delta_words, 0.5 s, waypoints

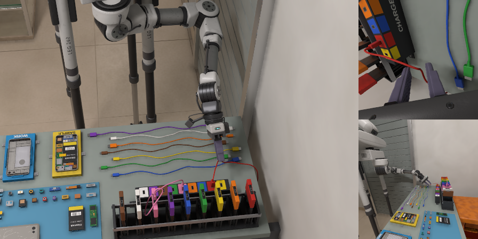R 180 1547 1122, 20 71 -68, -7 70 71, 26. Base. Camera 1624, 2 77 64, 100 -3 0

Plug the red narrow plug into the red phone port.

R left 7 up 51 away 27 tipaway 1 cw 1 tipright 1 B500500500
